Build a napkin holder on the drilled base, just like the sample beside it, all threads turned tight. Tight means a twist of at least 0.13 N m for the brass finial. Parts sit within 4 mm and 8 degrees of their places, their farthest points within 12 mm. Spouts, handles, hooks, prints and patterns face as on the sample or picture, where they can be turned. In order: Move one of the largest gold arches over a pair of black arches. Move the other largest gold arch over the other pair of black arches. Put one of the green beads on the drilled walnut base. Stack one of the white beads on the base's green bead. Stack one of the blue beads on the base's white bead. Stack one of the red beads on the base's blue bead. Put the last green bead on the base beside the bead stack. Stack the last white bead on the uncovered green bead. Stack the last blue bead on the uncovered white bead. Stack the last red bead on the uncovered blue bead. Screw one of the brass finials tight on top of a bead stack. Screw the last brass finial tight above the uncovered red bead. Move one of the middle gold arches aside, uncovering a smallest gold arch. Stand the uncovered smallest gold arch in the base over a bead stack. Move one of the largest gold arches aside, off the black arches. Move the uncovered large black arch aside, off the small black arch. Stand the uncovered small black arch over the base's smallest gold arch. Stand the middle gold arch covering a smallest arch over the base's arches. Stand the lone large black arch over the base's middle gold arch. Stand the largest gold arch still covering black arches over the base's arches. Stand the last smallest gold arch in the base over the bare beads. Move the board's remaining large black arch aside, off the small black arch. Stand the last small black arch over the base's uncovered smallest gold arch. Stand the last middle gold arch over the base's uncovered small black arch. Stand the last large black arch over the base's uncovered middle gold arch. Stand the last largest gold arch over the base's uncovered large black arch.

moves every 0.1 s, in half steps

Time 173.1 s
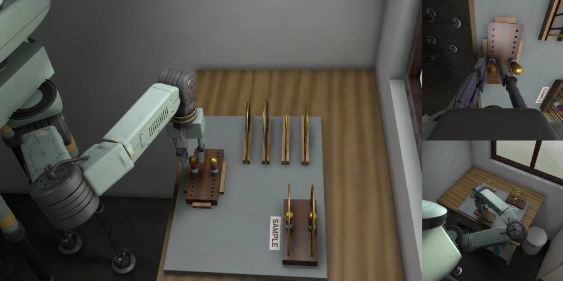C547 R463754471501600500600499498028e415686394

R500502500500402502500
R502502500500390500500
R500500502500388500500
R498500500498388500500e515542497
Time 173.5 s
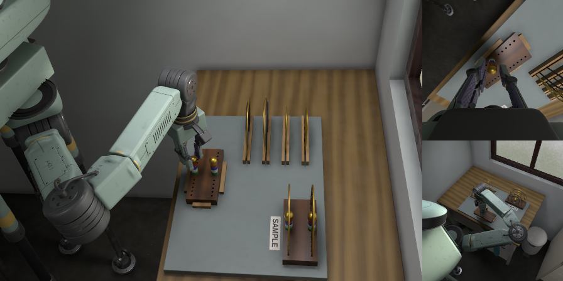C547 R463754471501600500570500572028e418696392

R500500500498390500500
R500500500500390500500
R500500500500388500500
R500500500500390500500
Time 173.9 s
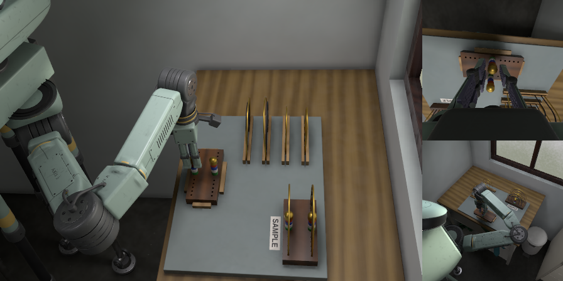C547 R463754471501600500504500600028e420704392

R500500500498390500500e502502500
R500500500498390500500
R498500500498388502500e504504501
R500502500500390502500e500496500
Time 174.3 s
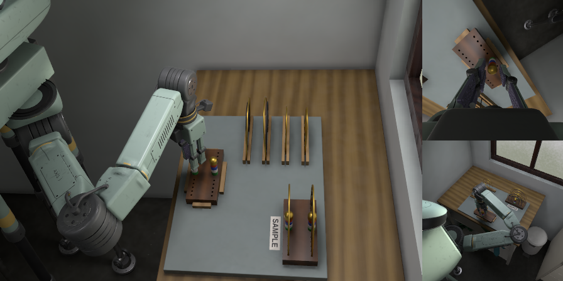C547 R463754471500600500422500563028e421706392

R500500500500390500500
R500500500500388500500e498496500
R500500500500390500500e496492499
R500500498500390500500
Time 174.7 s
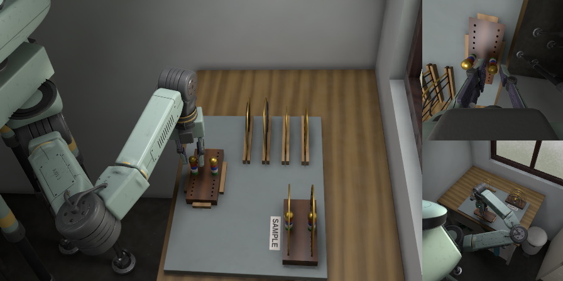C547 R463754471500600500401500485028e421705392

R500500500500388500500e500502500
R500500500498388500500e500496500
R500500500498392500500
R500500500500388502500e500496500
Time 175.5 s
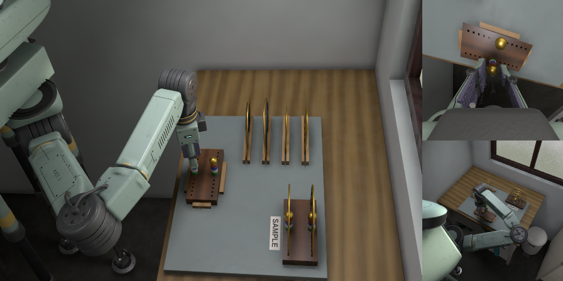C547 R463754471500600500525500403028e421706392

R500498500498390500500
R502500500500390500500
R500500500500414500500
R500500500500458500500
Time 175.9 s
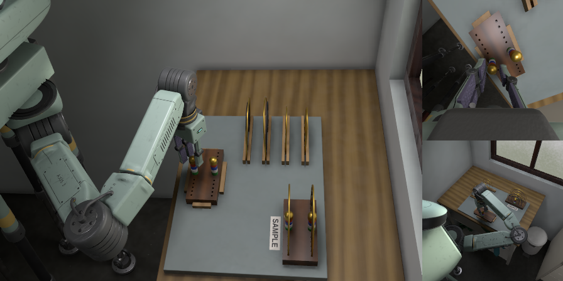C547 R463754471501600500580499441028e423712392

hold
hold
R500500500500500500485
hold
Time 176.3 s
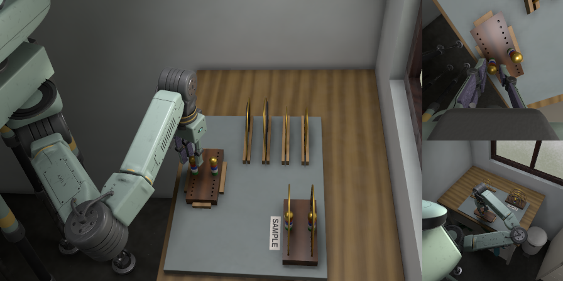C547 R463754471501600500582499442024e423712392

hold
hold
hold
hold
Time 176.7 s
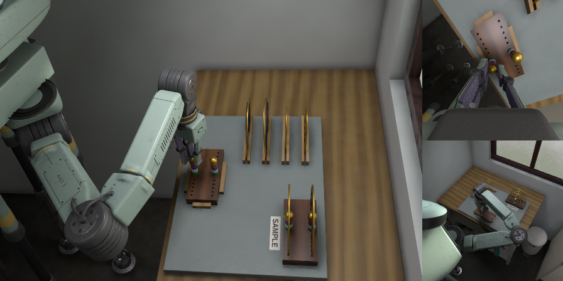C547 R463754471501600500582500442018e423712392

hold
R500500500500500500492
R500500500500526500500
R500500500500570500500
R500500500500598500500
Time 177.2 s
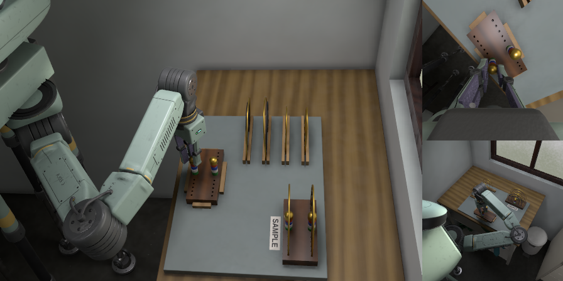C547 R463754471501600500566500425018e422710392

R500500500500610500500
R500500500500612500500
R500500500500610500500
R500500500500610500500
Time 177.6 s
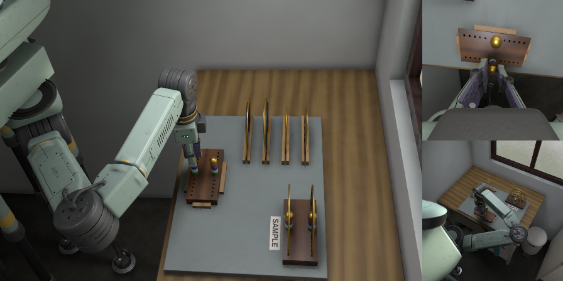C547 R463754471500600500488500401018e420702392

R500500500500608500500
R500500500500610498500
R500500500500610498500
R500500500500610500500e484452507
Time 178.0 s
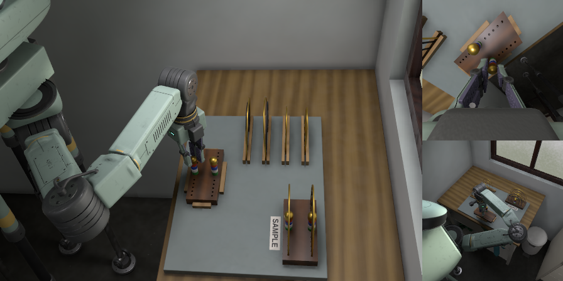C547 R463754471500600500419500442018e417694393

R500500500500610500500e489466506
R500500500500612498500e496492501
R500500500500610498500
R500500500500612500500e500500500
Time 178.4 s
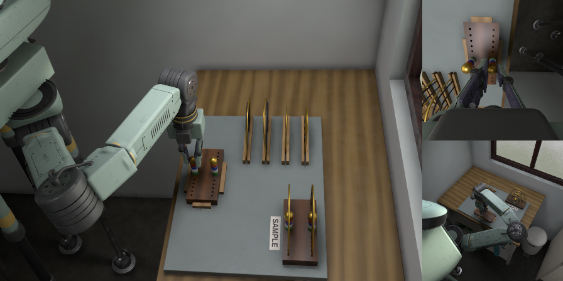C547 R463754471500600500402500521018e416688394

R500500500500610500500e500500500
R500500502500612498500e503510496
R500502502500610498500
R500502500502610500500e498500500
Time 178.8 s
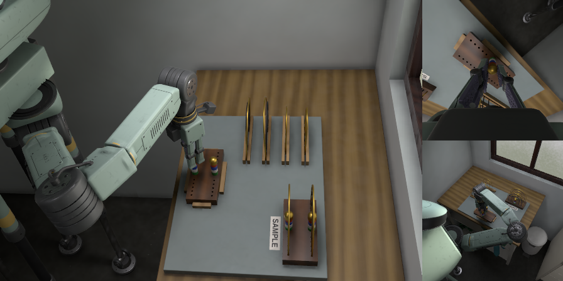C547 R463754471501600500450501587018e416688394

R500500500502608500500e500502500
R500500500500612500500e503510496
R500500500500612500500e500500500
R502500500500610500500e501506496
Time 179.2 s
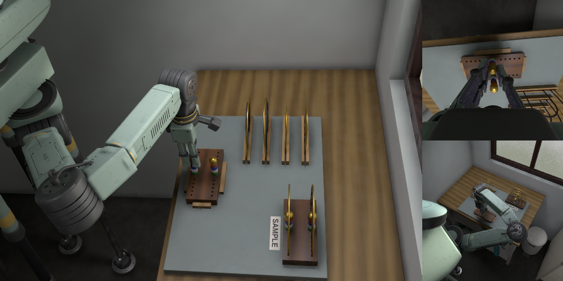C547 R463754471500600500530500595018e416689394

R502500500500610498500e500502498
R502500500500610498500e498496500
R500500500500610498500e498500500
R500500500500610498500
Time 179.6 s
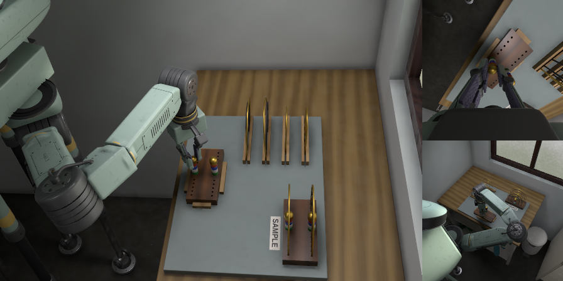C547 R463754471500600499591500542018e416689394

R500500500502610498500
R500500498502586498500e486470508
R500500500500542500500
hold
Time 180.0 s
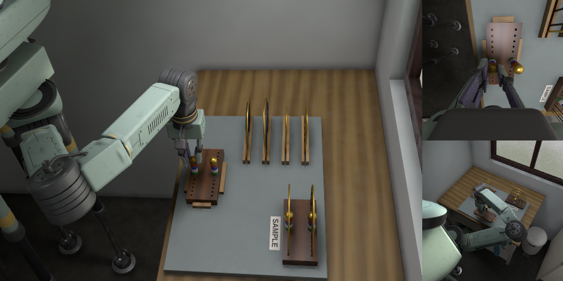C547 R463754471500600500599500484018e414683395

R500500500
hold
R500500500500500500510
hold
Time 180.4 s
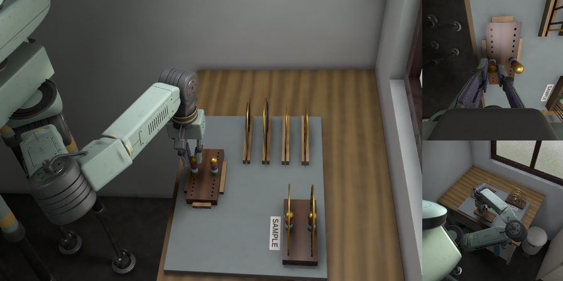C547 R463754471500600500599500483018e414683395

hold
hold
R500500500500474500500
R500500500500430500500
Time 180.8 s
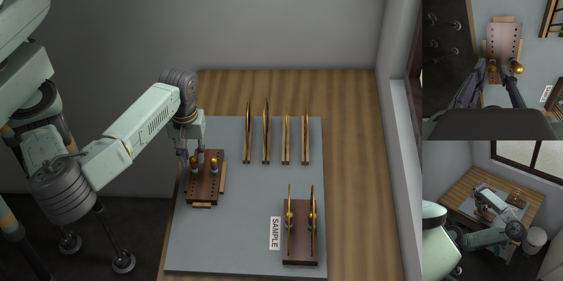C547 R463754471500600500600500491028e414684395

R500500500500400500500
R500502500500390500500
R500502500498388500500e516548491
R500500500498388500500
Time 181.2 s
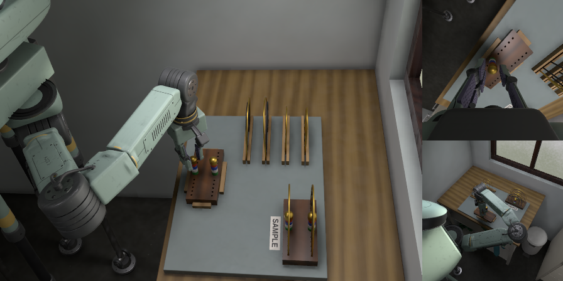C547 R463754471500600500583500555028e417693393

R500500500500390500500
R500500500500390500500
R500500502500390500500
R500500502500388500500e515544499
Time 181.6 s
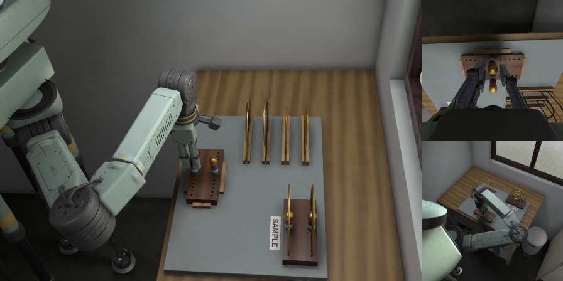C547 R463754471501600500516500599028e420702392

R498500500498388500500
R498500500498392500500e504508501
R500500500498388500500e500496500
R500500498500388502500
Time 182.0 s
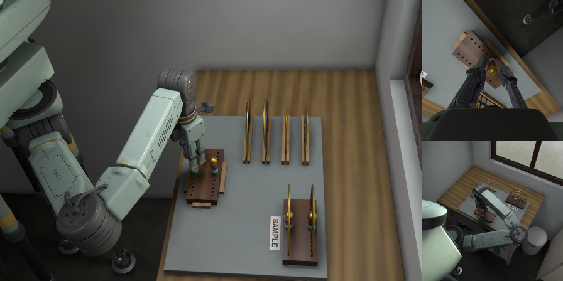C547 R463754471501600500430501571028e421706392

R500502498500388502500e498494500
R500502500500392500500
R498498500500388500500e500496502
R500500500500388500500e496492499
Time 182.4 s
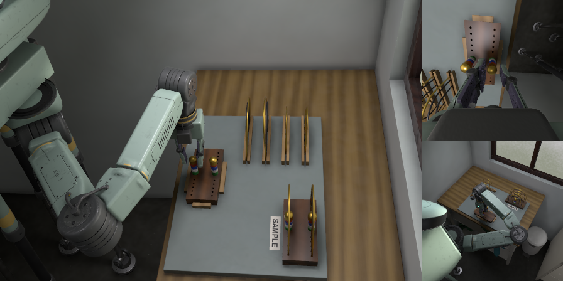C547 R462754471500600500400500496028e421706392

R502500498500388500500
R500500500500388500500e500500500
R500500500500390500500e500494502
R500500500498390500500
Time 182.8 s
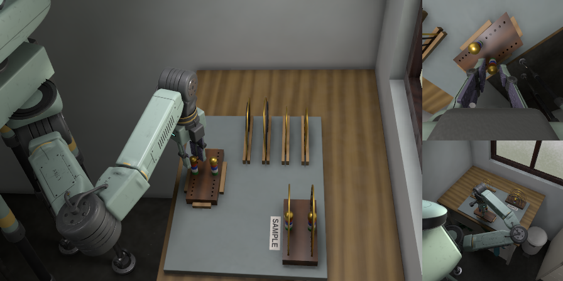C547 R463754471500600500437500422028e421706392

R500500500500392500500e502500502
R500500500500388500500e498496500
R500500500500388500500e502506500
R502500500500390500500e498494500
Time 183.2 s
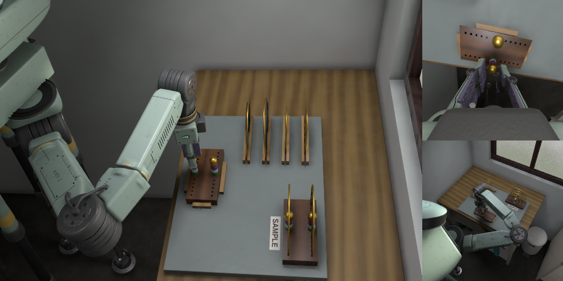C547 R463754471500600500515500401028e421707392

R502500500498390500500
R500500500498388500500
R500500500500414500500
R500500500500458500500
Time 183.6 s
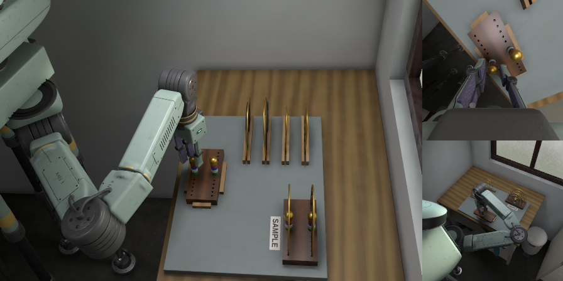C547 R463754471501600500578499438028e422710392

hold
hold
R500500500500500500481
hold
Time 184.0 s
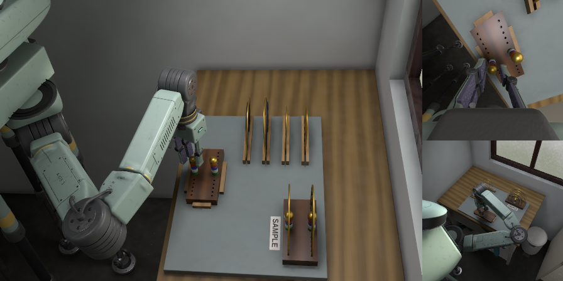C547 R463754471501600500582499442028e422710392

hold
hold
hold
hold
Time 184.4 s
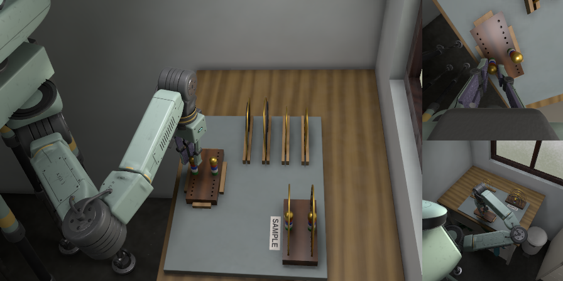C547 R463754471501600500582499442018e422710392

hold
hold
R500500500500524500500e496486499
R500500500500566500500
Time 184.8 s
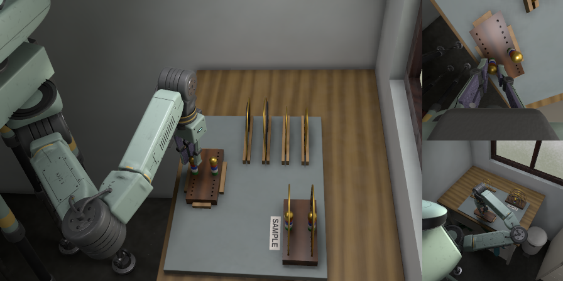C547 R463754471501600499580499440018e422709392

R500500500502594500500
R500500500502604500500
R500500500502602500500
R500500500502604500500
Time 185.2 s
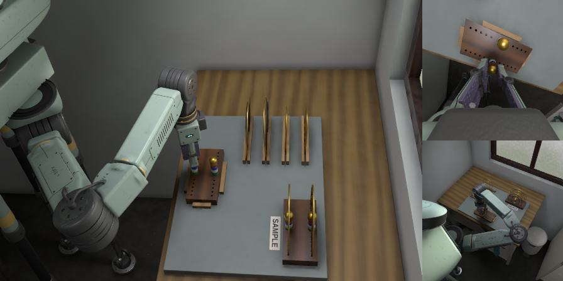C547 R463754471501600499523499403018e420702392

R500500500502604500500
R500500500502606498500
R500500500502606498500
R500500500502602498500
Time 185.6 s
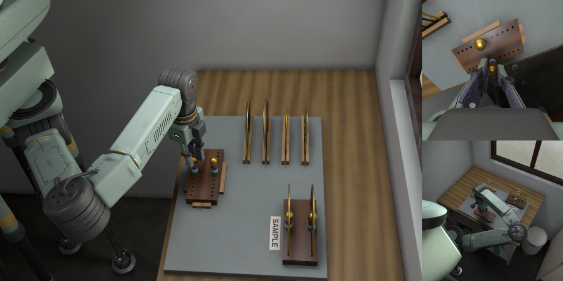C547 R463754471500600499440499420018e418694393

R500500500502604498500
R500500500500606498500e494488501
R500500500500606498500
R500500500500606498500e498502498
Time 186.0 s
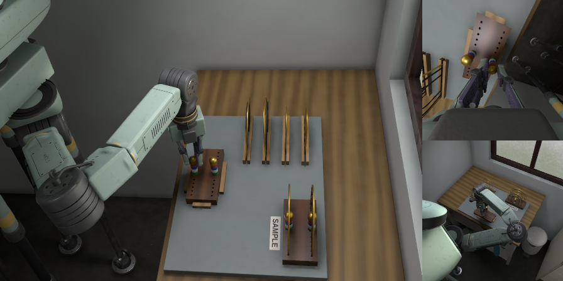C547 R463754471500600500401500487018e416689394

R500500500500602498500e498504498
R500500500500602498500e498500500
R502500500500606498500e500502500
R502500500500604498500
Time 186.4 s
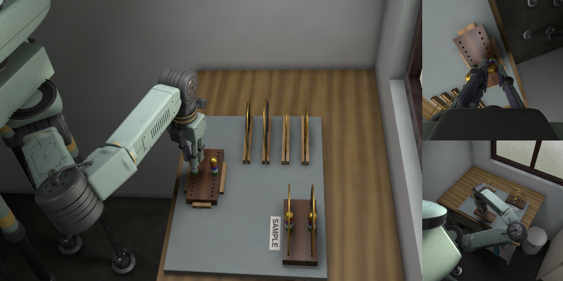C547 R463754471500600500420500560018e416690394

R502500500500604498500e500500500
R500500500500604498500e496498499
R500500500500604498500e500504500
R500500500498606500500e502498502
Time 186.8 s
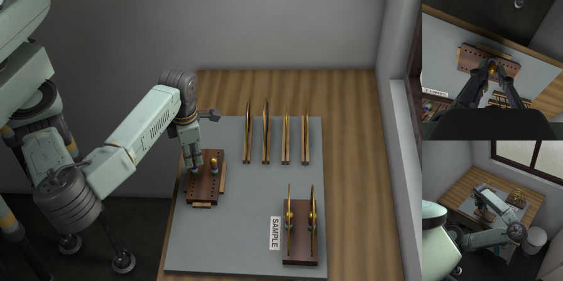C547 R463754471500600501477499597018e416689394

R500500500498592500500e506504501
R500500500498576500500e506510499
R500500500500564500500
R500500500500560500500
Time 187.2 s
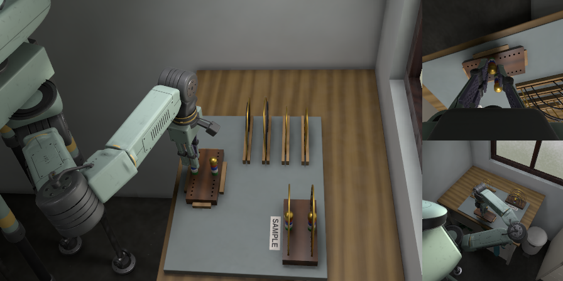C547 R463754471501600500540499592018e416690393

R500500500498562500500e504496503
R500500500498560500500e509514498
R500500500500546500500
R500500500500524500500
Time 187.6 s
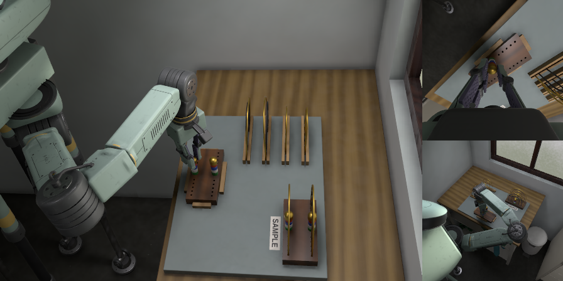C547 R463754471501600500575499566018e416690393

R500500500500496500500
hold
hold
hold
hold
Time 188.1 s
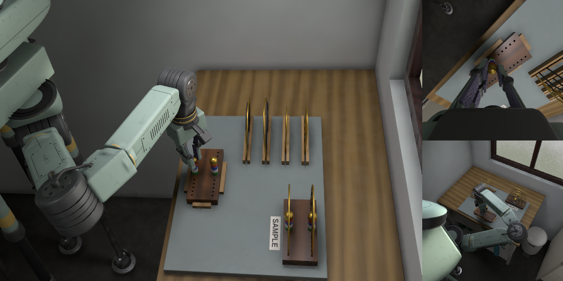C547 R463754471501600500576499565018e416690393

R500500500500504500500
R500500500500510500500
R500500500
hold
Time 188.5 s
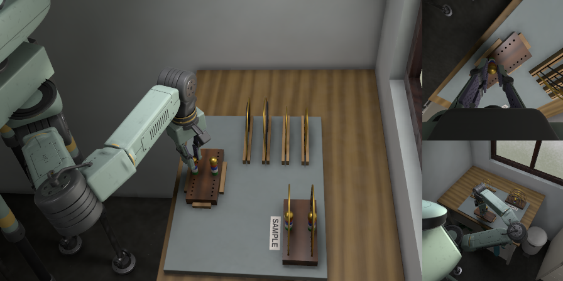C547 R463754471501600500578499562018e416690393

hold
R500500500500502502514
hold
hold
hold
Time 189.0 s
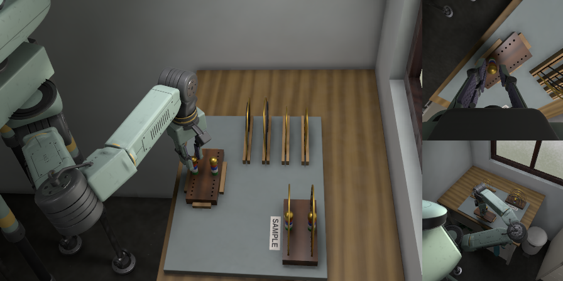C547 R463754471501600500579499562031e416690394

hold
hold
R500490500
R500476500500496498500
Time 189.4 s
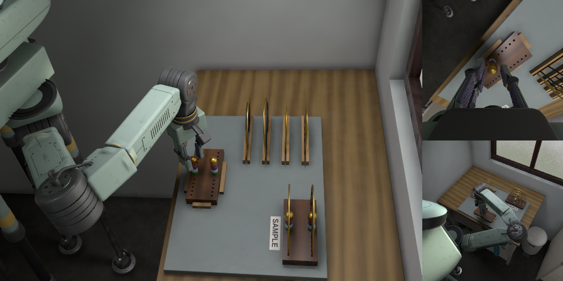C547 R463754471501600500579499561032e416689394

R506458503498484498492
R513442505498466498500
R524436511497452495500
R538436515497444495500
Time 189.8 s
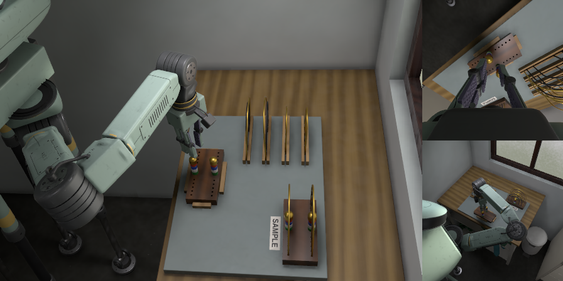C547 R466742472503600500563498578024e417687395

R549440522497442495500e544500525
R557448523497442495500e549502530
R563454524495440493500e552502534
R566460527493442493500e552500538
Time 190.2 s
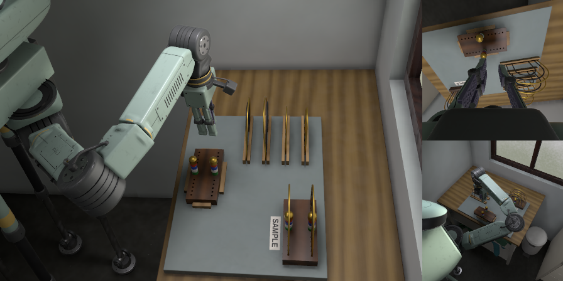C547 R478730477507600499523499597024e427687402

R566466527493444495500
R570470528493442495500
R574474528493440495500
R574480528493442495500
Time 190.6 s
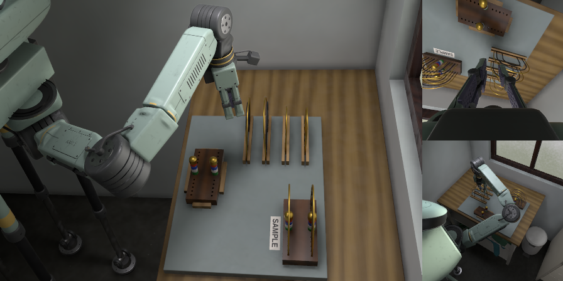C547 R493723483511599498480504598024e438687411

R576488529493442493500
R576494529491442492500
R574500526491444494500
R576506527489442494500
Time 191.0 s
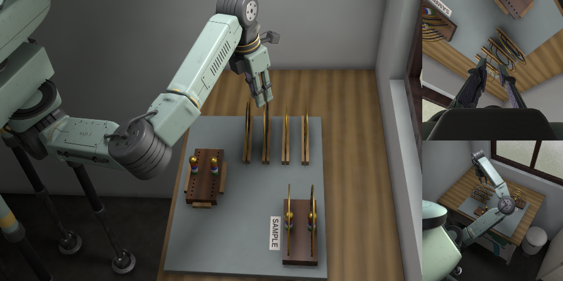C547 R509721489515599498441511580024e448688422

R577514525489444492500
R575522524489444492500
R571532522489444494500
R568540519487442493500
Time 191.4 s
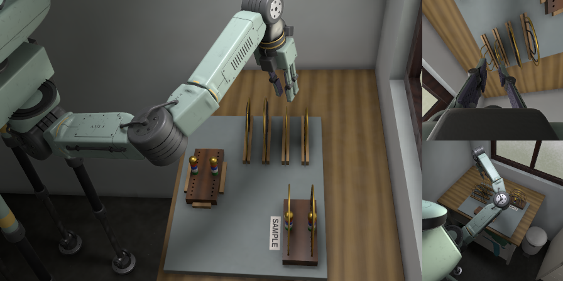C547 R526726495520598497414519547024e455691432

R557548513487446493500
R543556508489452496500
R528550503493466497500
R514534501496484497500
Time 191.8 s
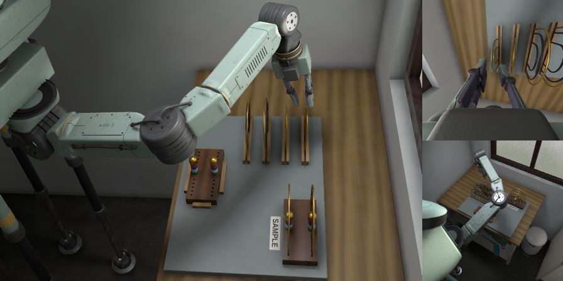C547 R535736497523597497404524513024e459696436

R504518499
hold
hold
R500502500
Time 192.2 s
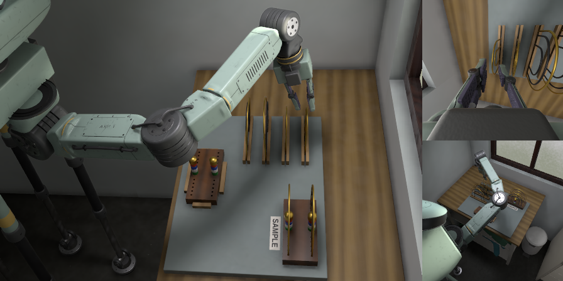C547 R536739497524597497404524511024e459697436

hold
hold
R502512498
R504524499
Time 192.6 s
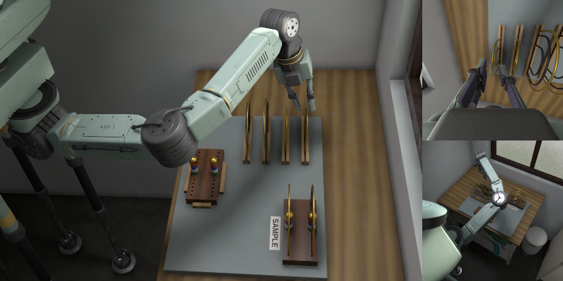C547 R536740497524597497404524511024e459698436

R504528499
R504524501500500500476
R502514500
hold
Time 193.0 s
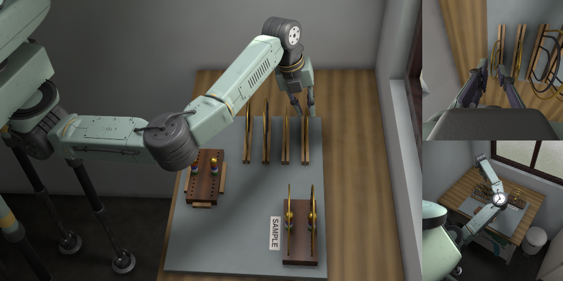C547 R537745497524597497404524511020e459700435

hold
hold
hold
hold
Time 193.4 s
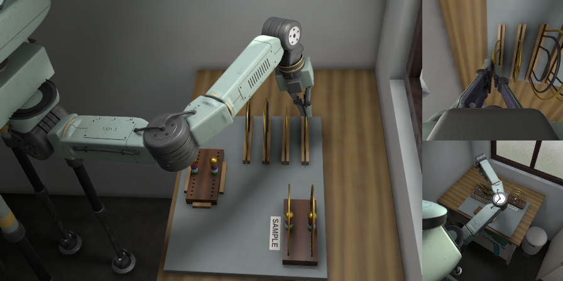C547 R537745497524597497404524511003e459700435

hold
hold
hold
R500498500
